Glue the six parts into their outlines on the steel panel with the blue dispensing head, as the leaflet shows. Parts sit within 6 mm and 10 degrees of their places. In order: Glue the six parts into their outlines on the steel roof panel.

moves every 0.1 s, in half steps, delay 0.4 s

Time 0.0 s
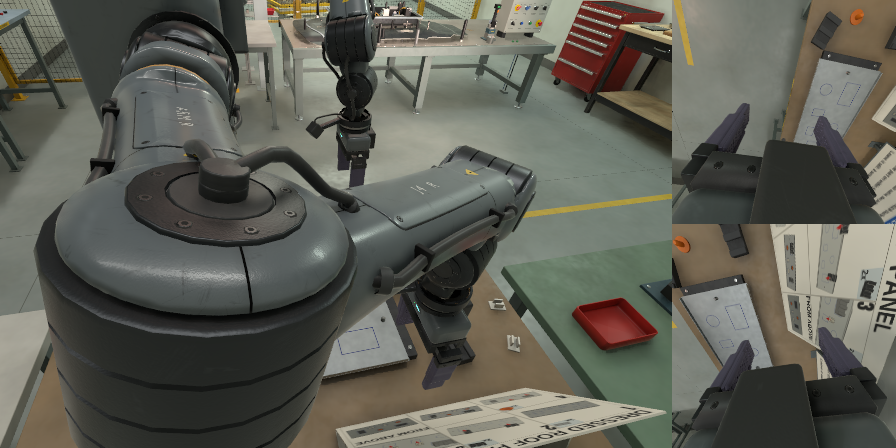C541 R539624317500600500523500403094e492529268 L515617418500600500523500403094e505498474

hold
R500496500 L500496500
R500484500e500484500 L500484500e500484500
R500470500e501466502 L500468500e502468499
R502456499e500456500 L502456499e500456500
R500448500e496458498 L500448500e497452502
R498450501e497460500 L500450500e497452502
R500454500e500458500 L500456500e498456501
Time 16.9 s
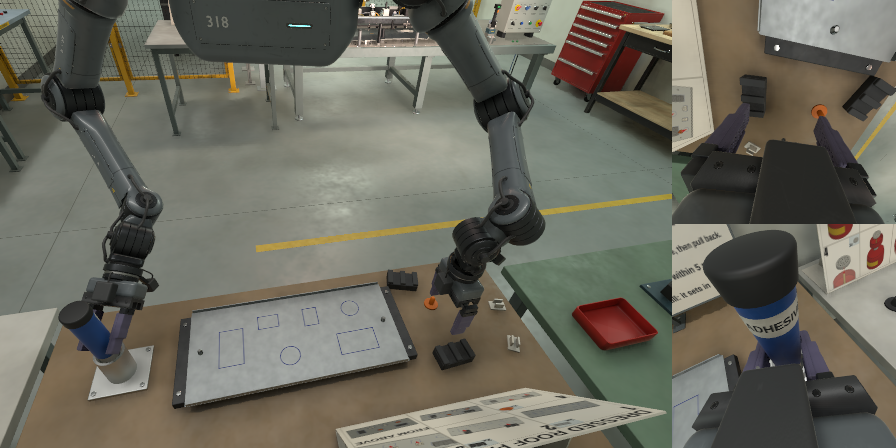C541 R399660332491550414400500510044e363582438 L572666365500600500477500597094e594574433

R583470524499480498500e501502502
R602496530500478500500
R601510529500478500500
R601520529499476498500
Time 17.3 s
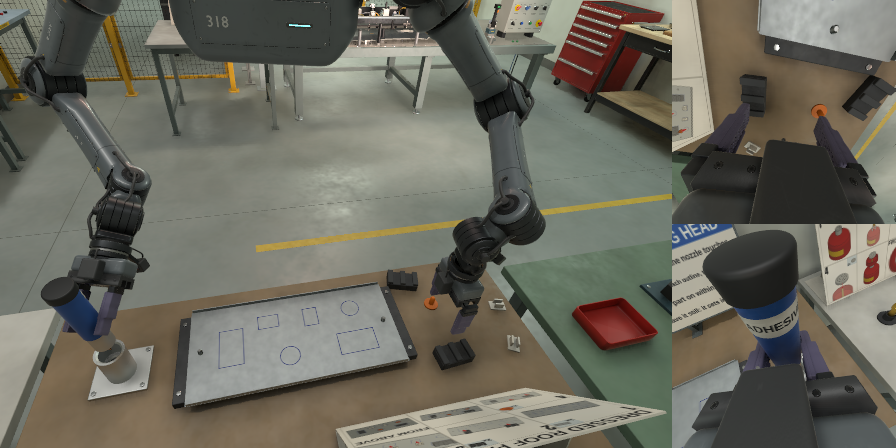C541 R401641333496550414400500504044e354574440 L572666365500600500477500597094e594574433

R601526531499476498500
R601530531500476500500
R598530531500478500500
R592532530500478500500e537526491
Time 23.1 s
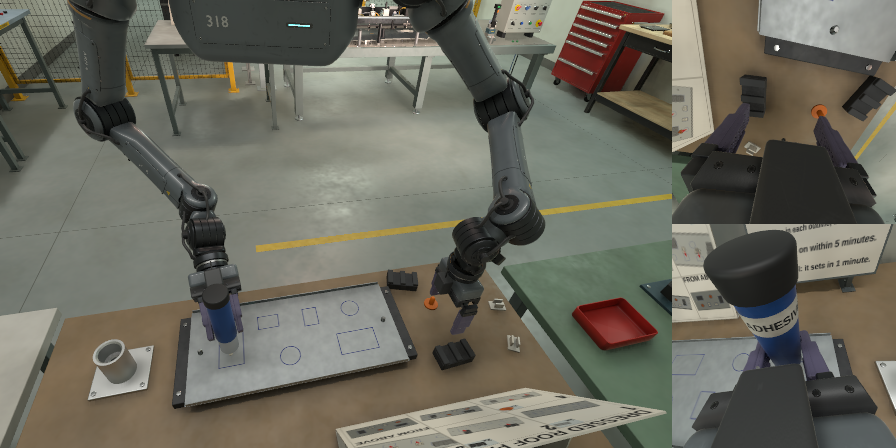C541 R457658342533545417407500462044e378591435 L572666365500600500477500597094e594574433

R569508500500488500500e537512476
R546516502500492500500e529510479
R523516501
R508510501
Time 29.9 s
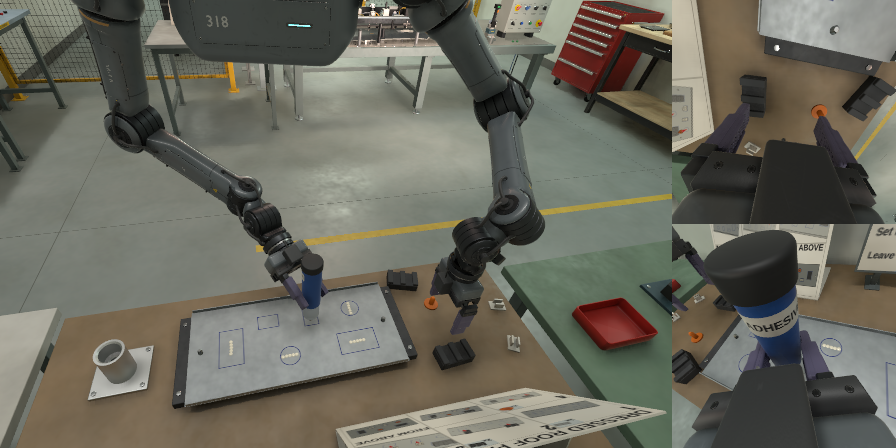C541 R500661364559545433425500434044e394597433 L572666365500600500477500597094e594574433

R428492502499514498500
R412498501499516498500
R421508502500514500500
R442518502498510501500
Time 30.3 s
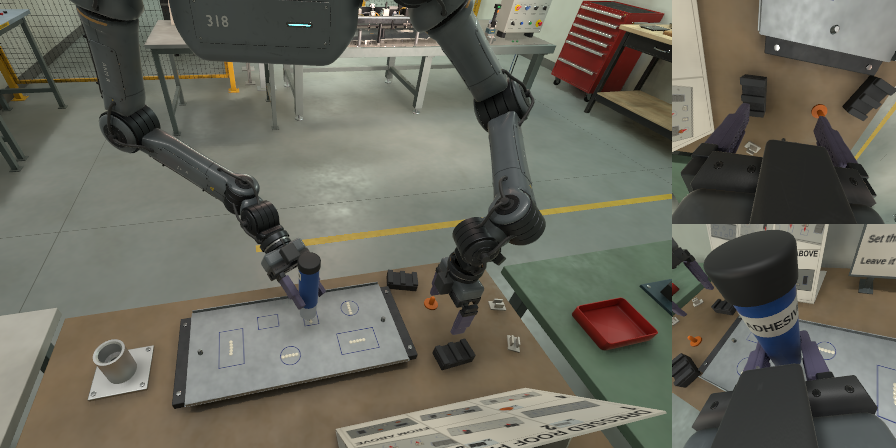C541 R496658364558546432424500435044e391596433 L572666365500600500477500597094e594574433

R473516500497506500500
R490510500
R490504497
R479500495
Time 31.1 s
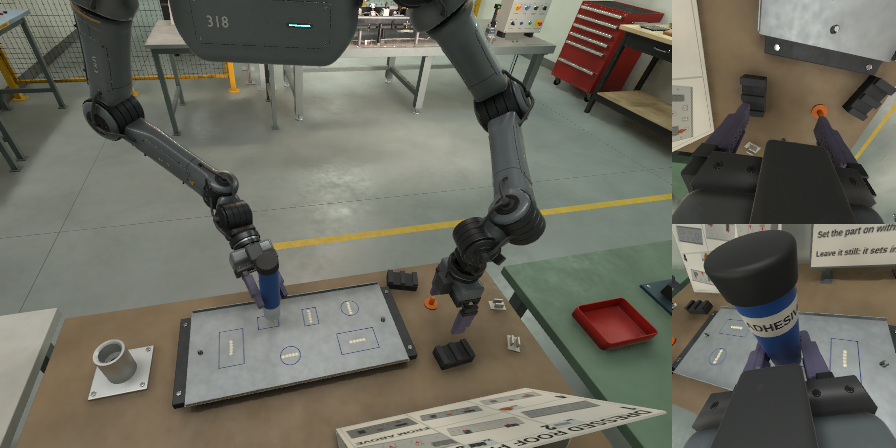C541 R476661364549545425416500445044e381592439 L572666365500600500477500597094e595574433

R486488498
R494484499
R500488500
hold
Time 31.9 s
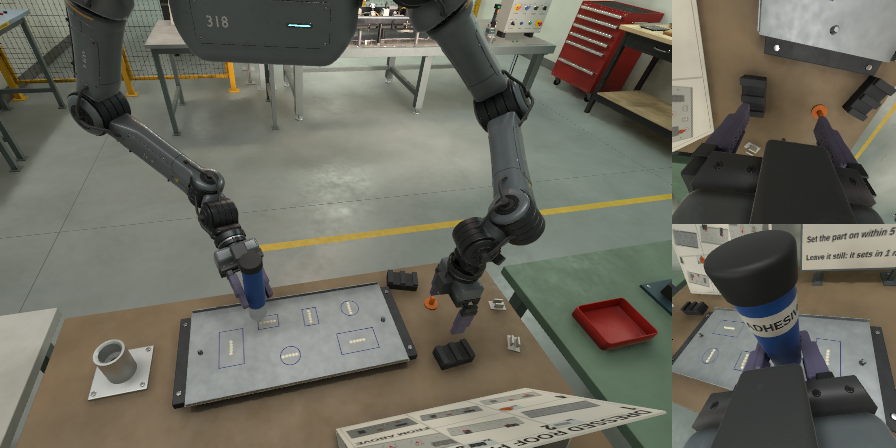C541 R469659362549545425416500445044e374589438 L572666365500600500477500597094e594574433

R489472495500510500500
R465464486500518500500e490492510
R439462472500526500500
R417466463500530500500
R408472460500532500500
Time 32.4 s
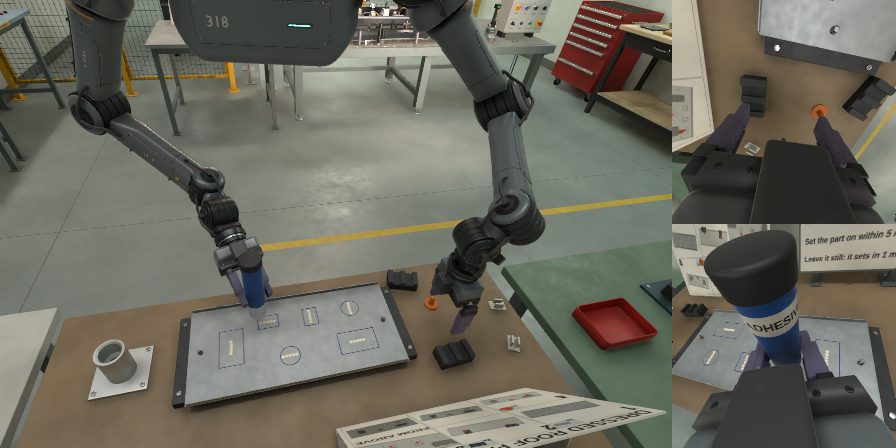C541 R468657362547545424415500447044e374589439 L572666365500600500477500597094e594574433

R403474461500534500500
R402472459500534500500
R403472461500534500500
R403474461498534501500e487492499
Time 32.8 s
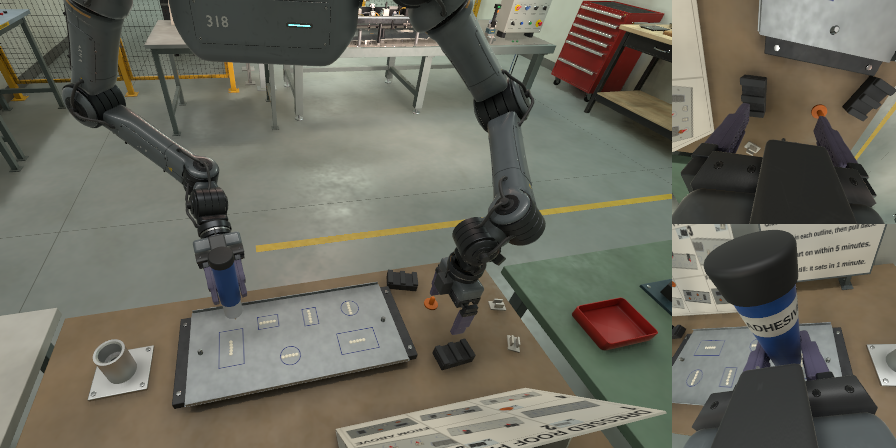C541 R454649356532545417407500464044e371586442 L572666365500600500477500597094e594574433

R403476461498534501500
R401478457498532501500
R403482461500522500500
R406488461500510500500 L499500498500500500467
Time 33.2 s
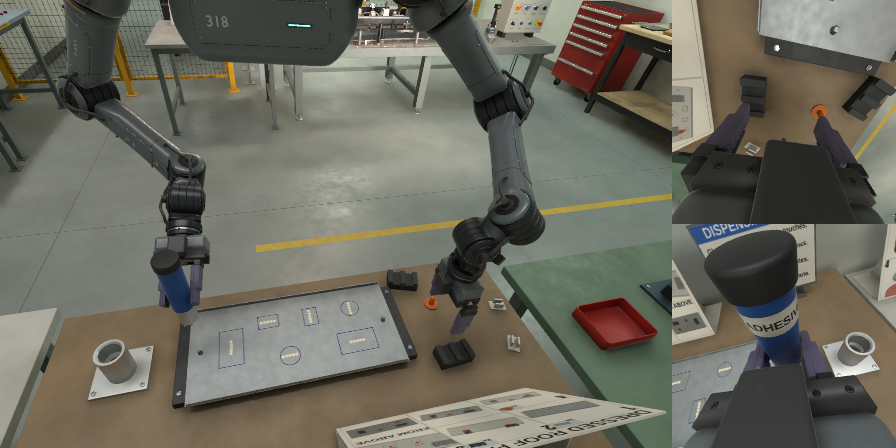C541 R430643346507546411400500493044e367583444 L572666365500600500477500597094e594574433

R412502462 L501504492
R422520467 L507512485500498500500
R454544481 L515520472500496500500
R487560495 L520528459500494500500
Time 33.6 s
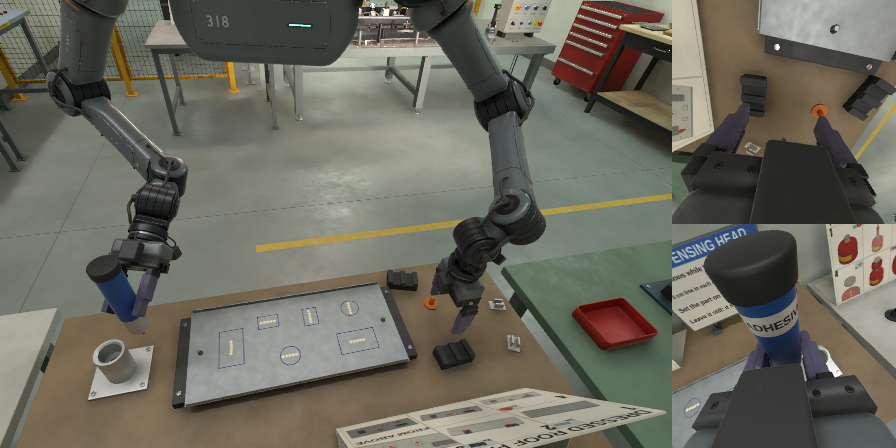C541 R411640338492546411400500509044e364581443 L572666365500600500477500597094e594574433

R503560500 L525532453500494500500
R501552502e525522490 L522532455500496500500
R498546501e522518489 L514524465500496500500
R498542501500500500528e520516493 L509514479
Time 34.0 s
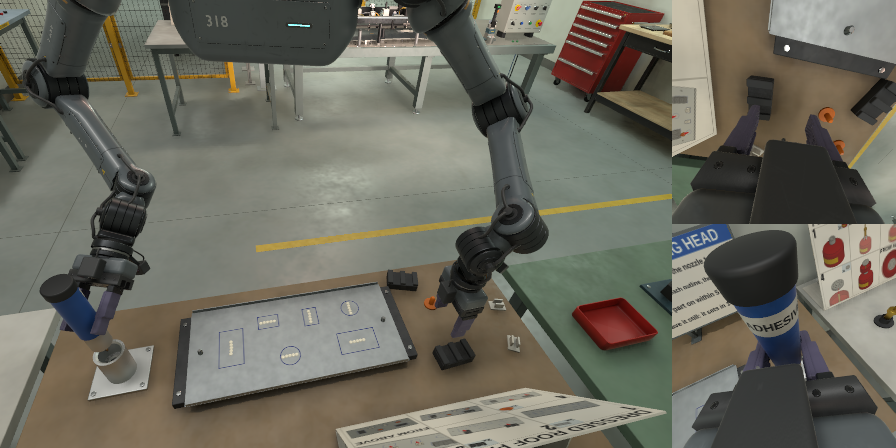C541 R398649333492545411400500509044e358578439 L575670359500600500474500597061e592576428

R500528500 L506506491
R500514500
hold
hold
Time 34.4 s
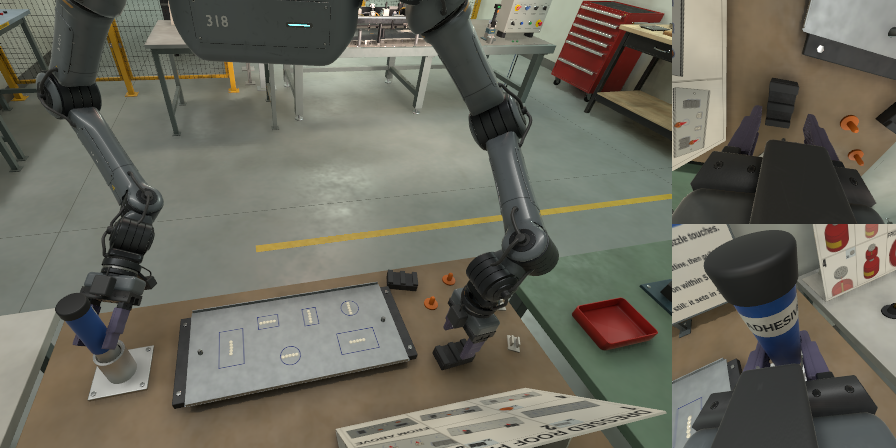C541 R398658333492545411400500509044e362581437 L578675352500600500471500596061e590578421

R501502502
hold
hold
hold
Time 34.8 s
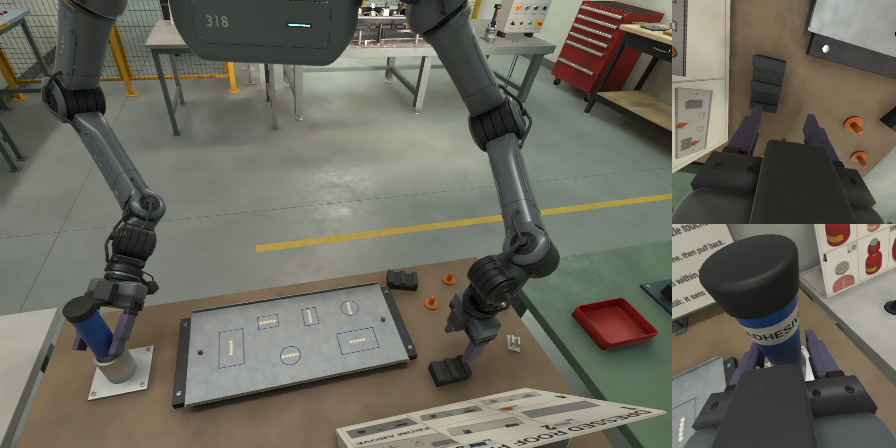C541 R398661332492545411400500509072e364583437 L579676351500600500471500596061e589579420

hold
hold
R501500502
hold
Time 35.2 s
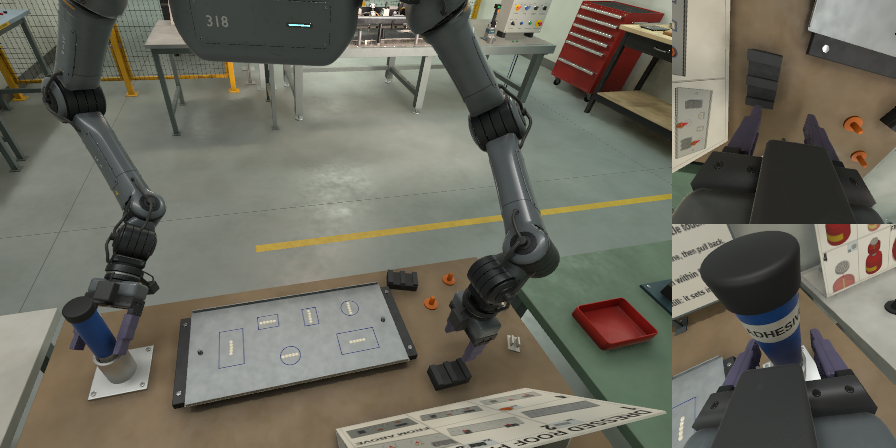C541 R398661333492545411400500509072e364583437 L579676351500600500471500596061e590579421

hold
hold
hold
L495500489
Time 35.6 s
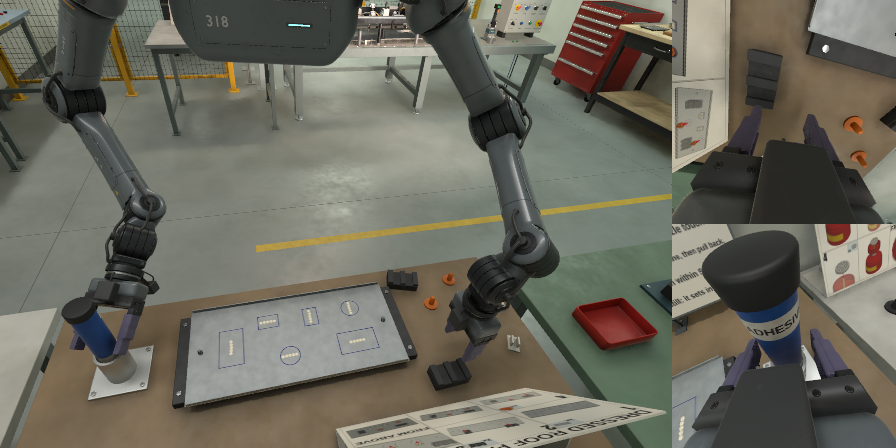C541 R398661333492545411400500509072e364583437 L579676351500600500471500596061e590579421

L488500476
L480500458500502500500
L477500450500504500500
L479498456
L486498470
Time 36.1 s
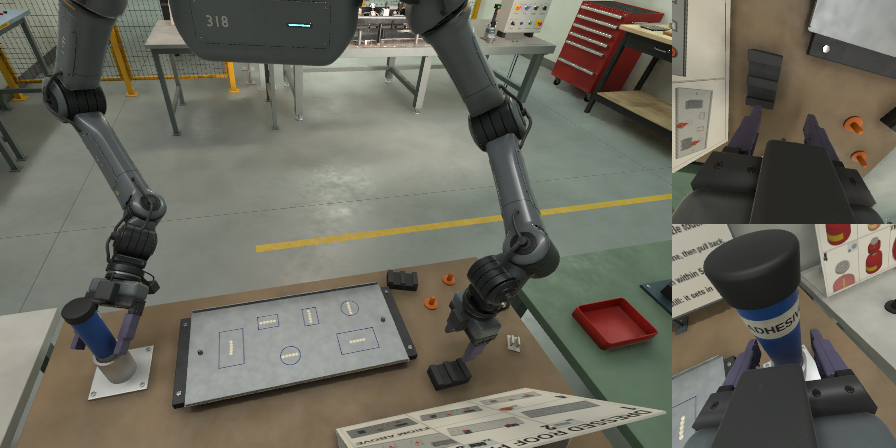C541 R398661333492545411400500509072e364583437 L579676350500600500471500596061e589579420

L492500486
hold
hold
hold
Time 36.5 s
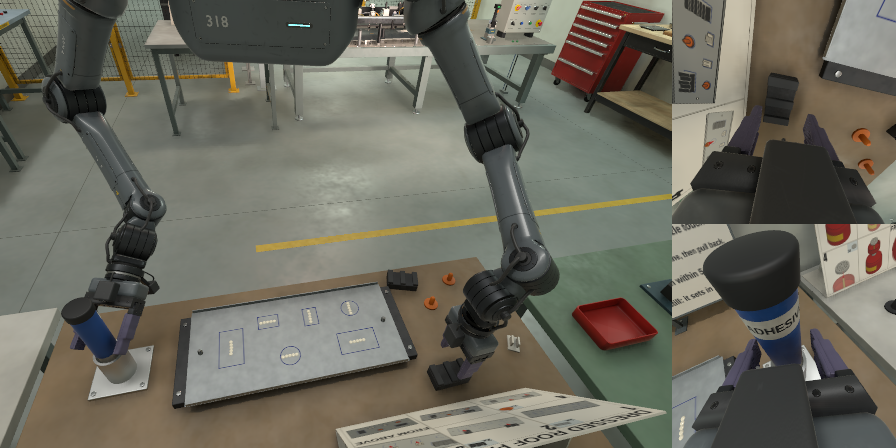C541 R398661333492545411400500509072e364583437 L574675341500600500473500596061e585581411

R500492514 L503516500
R503482535 L503534500
R504470561 L500548503
R507460576 L500552500499500498460
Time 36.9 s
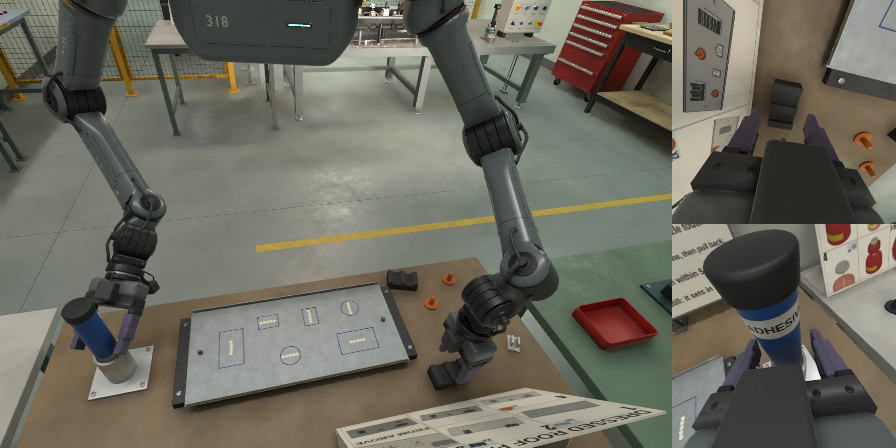C541 R398661333492545411400500509072e364583437 L573676339500600500473500596061e584581410

R507452583 L500538500499500498460
R508450580e475462540 L498518501500500500460
R507460561e481470528
R502474538e490482517 L500500500500500500460
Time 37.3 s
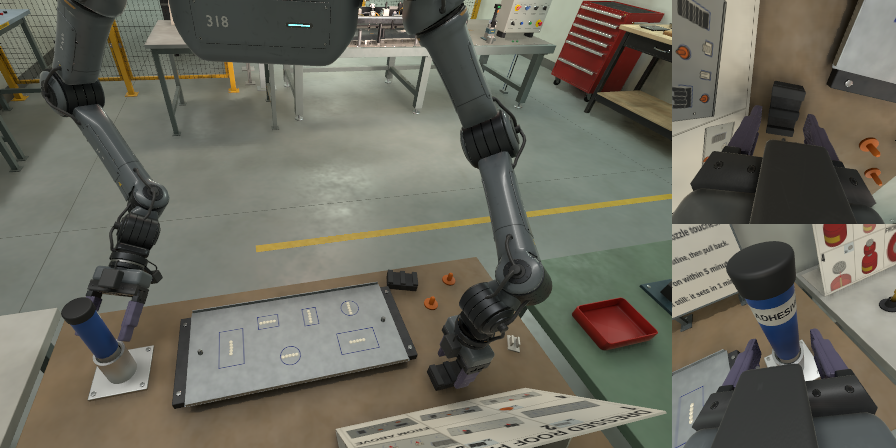C541 R399656342492546411400500509072e360578444 L573684339500600500473500596061e581583408

R503486518 L502500499500500500490
L502500499500500500490
R500500500 L500500500500500500490
hold
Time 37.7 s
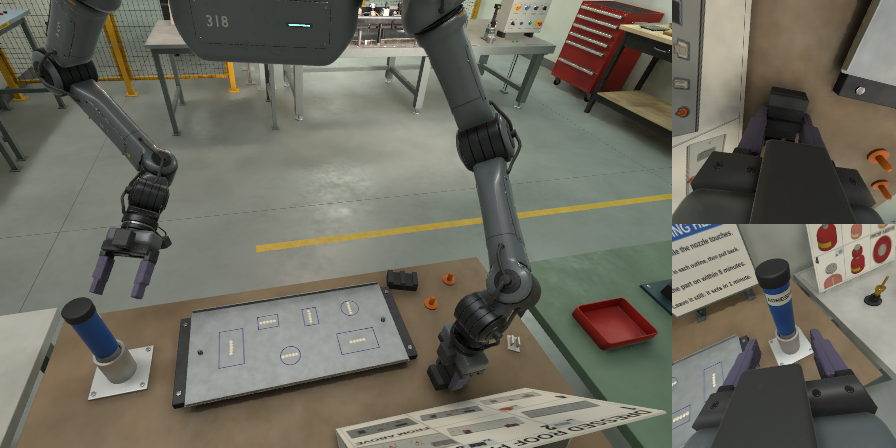C541 R401648357492546412400500509072e356572450 L573687339500600500473500596045e581583407

hold
hold
hold
L500486500
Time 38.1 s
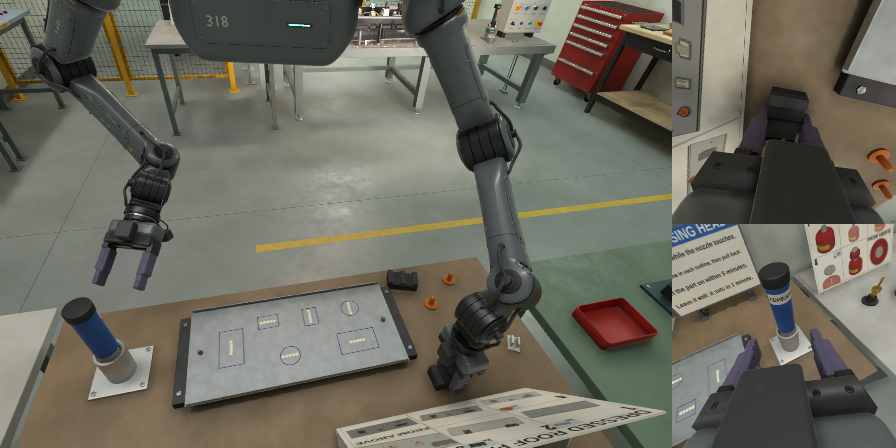C541 R401646359492545411400500509072e355571451 L573687339500600500473500596044e581583407

L500470500
L502456499
L496446501500498500500
L475442503500486500500
L449446504501472502500
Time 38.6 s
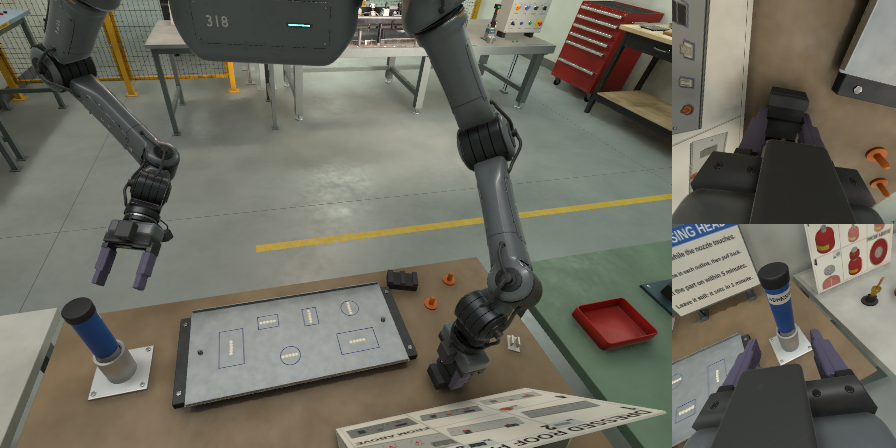C541 R401646359492545411400500509072e355571451 L573684339500600500473500596044e582583408

L421468507501466502500e461530511
L403490508500464500500e443538509
L393502512502462499500
L394502509500462500500
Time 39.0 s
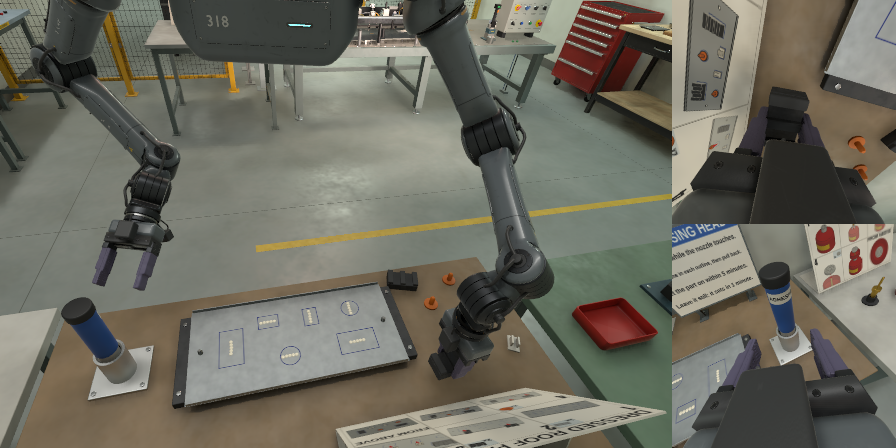C541 R401646359492545411400500509072e355571451 L570673340500600499466501594044e584582411

L395500508500462500500
L397500510501462502500
L395502511501464502500
L395500508500464500500
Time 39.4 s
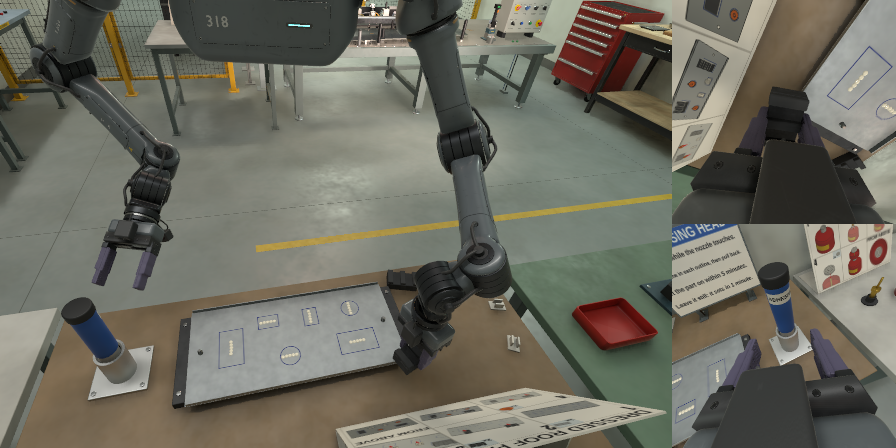C541 R401646359492545411400500509072e355571451 L546671342500600499438501579044e569591413

L395500508500462500500
L397500510500462500500
L398500511498464501500
L397500510498464501500
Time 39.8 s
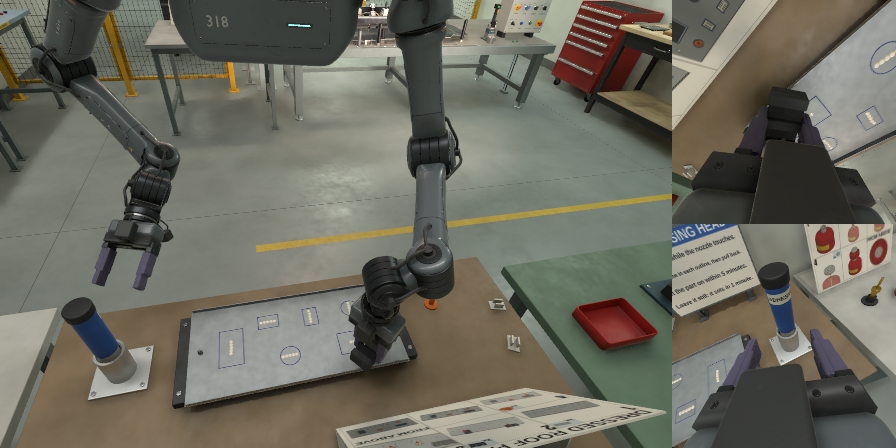C541 R401646359492545411400500509072e355571451 L526671344500600500421500561044e558595414

L395500508500464500500
L395500508500464500500
L397500510498462501500
L398500511498462501500
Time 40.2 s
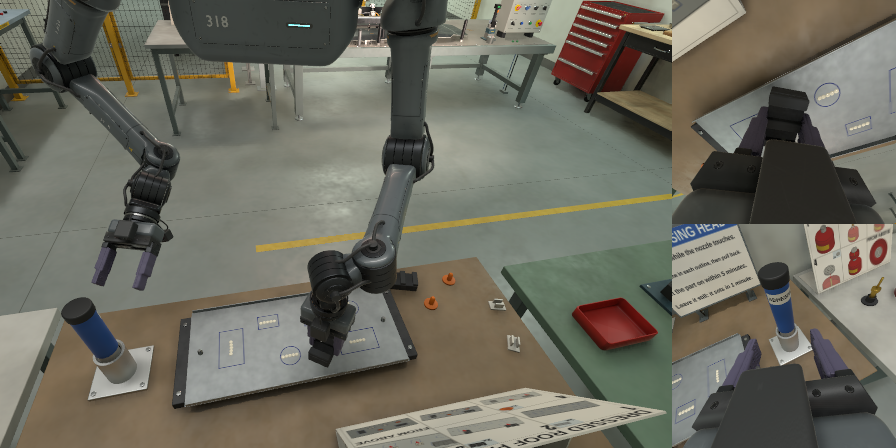C541 R401646359492545411400500509072e355571451 L503671346500600500407500536044e545598416

L397500510500464500500
L397502507500464500500
L404510507498466501500
L417520507498472501500
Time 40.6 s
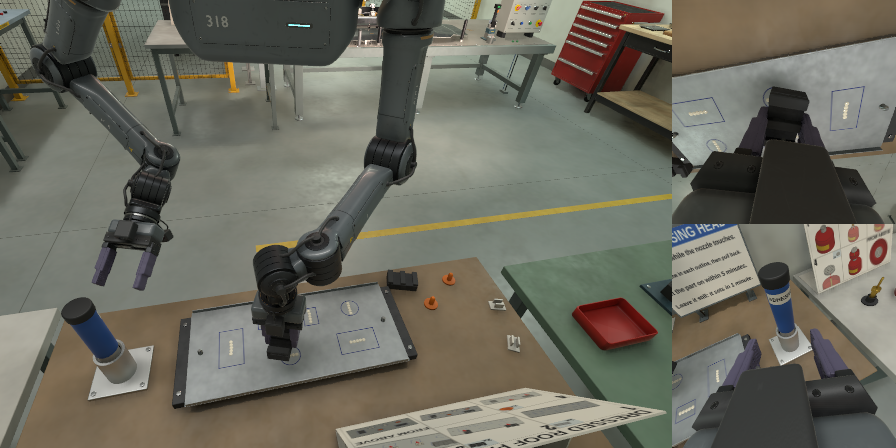C541 R401646359492545411400500509072e355571451 L477671348500600500400500504044e534598412

L450528506500484500500
L481530501
L500520500
hold
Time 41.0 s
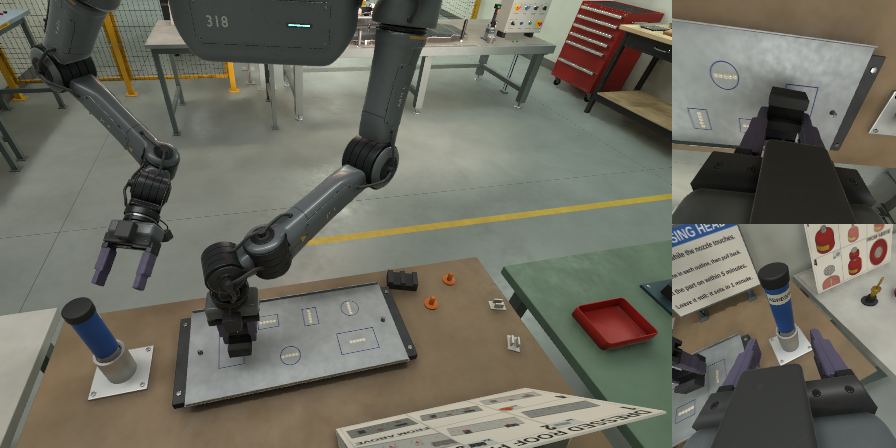C541 R401646359491545411400500509072e355571451 L458673350501600500402501481044e525597407

hold
L500500500
L500502500
L499508498
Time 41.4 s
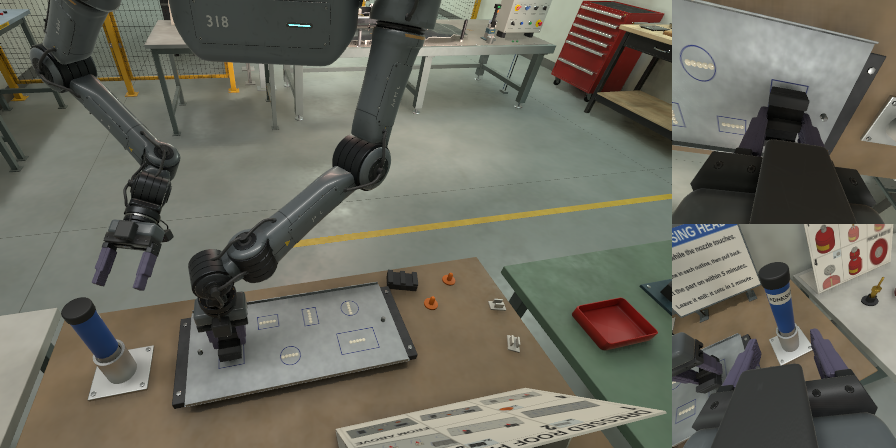C541 R401646359492545411400500509072e355571451 L454678350501600500403501477044e520595404

L499514498
L499516498
L497514500
L500510500
L500508500498500501511
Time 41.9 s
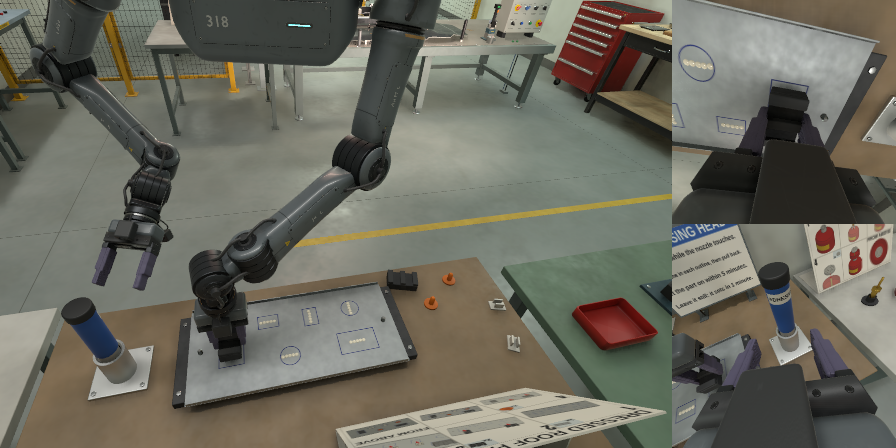C541 R401646359492545411400500509072e355571451 L454678350501600500403501477044e520595404

L500506500
hold
hold
L500504500
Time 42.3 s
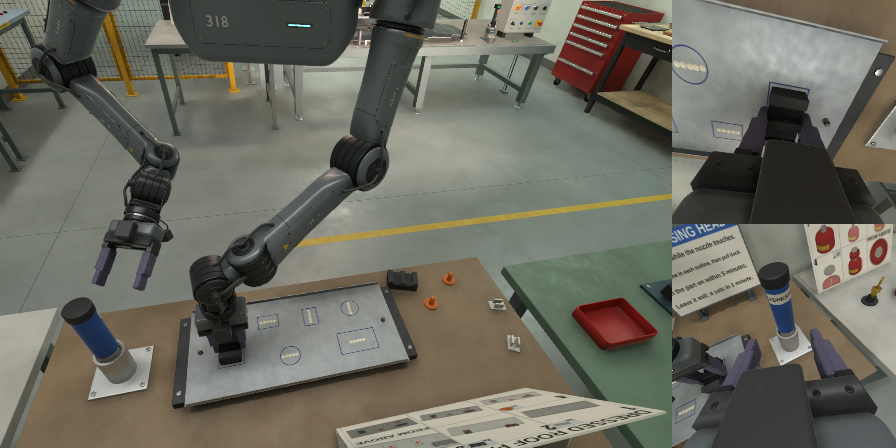C541 R401646359492545411400500509072e355571451 L453682350500600500403500477044e519594402

hold
hold
hold
hold
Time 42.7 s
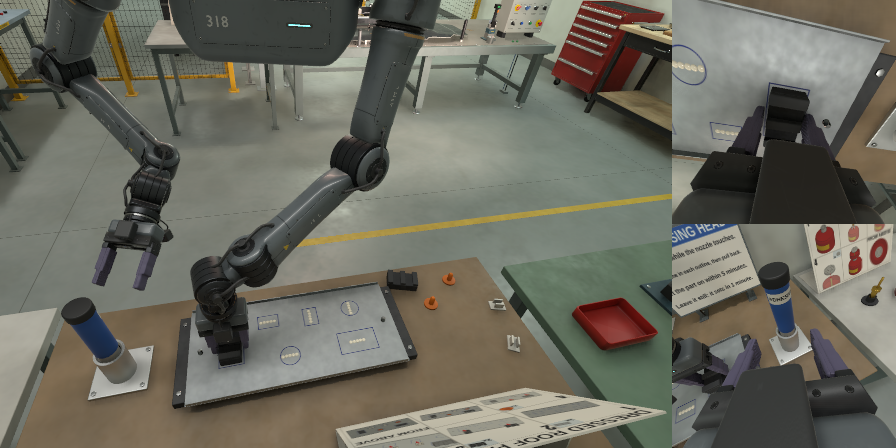C541 R401646359492545411400500509072e355571451 L453682350500600499403500477055e519594402

L500486500
L500472500
L500458500
L505450504502498499506
L532456517502486499500
L559470532500476500500
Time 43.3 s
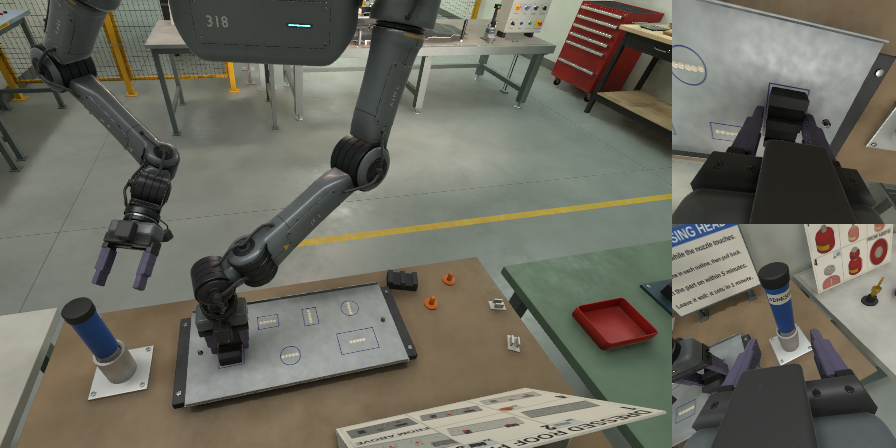C541 R401646359492545411400500509072e355571451 L453680350500600499403500477055e520595403

L583486544500470500500
L591496548500468500500
L595502550500468500500
L595502550500468500500
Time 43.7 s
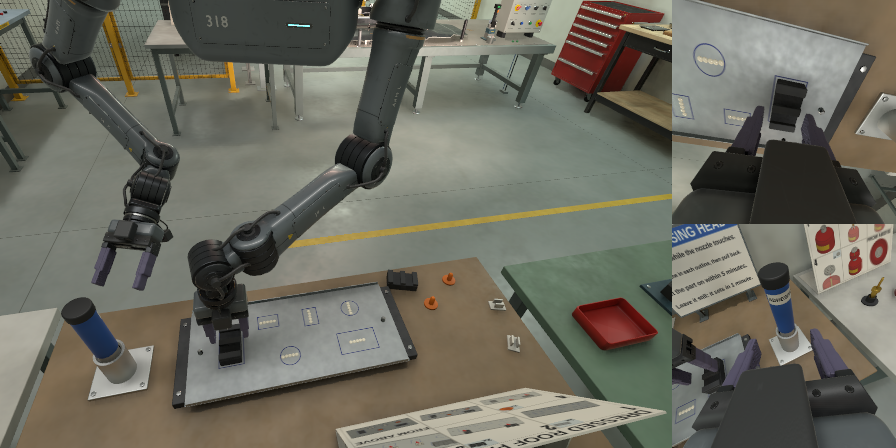C541 R401646359492545411400500509072e355571451 L456671351500600500404500473059e523597408

L595502550500466500500
L594502549502466499500
L595502550502468499500
L595500550500468500500e548474574
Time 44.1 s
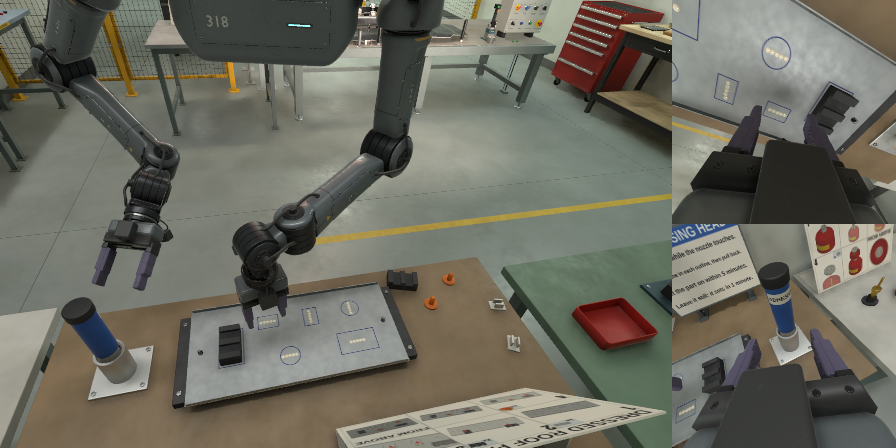C541 R401646359492545411400500509072e355571451 L475669361500600499413500451061e537599425

L596500549499468498500e541470574
L595500548499468498500e524468581
L592502550500468500500e506464584
L592502550500468500500e491462580
